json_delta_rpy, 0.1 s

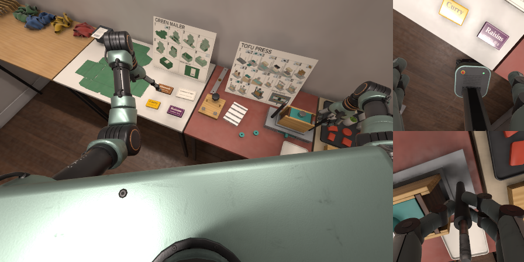R 389 -700 143, 1 -1 -100, -70 -71 0, 6, tips 0 -11 145, 12 12 146, -12 13 146. L 589 192 265, 0 0 -100, 0 -100 0, 126, tips 0 75 145, 12 -74 147, -12 -74 147. Base. Camera 112 -8 832, 39 -4 -92, -11 -99 0

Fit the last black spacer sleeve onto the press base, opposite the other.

{"right": {"grip": 0.10, "thumb": {"thumb_x": 0.0, "thumb_y": -1.6, "thumb_z": 0.1}, "index": {"index_x": 0.0, "index_y": 1.6, "index_z": 0.1}, "middle": {"middle_x": 0.0, "middle_y": 1.6, "middle_z": 0.0}}}
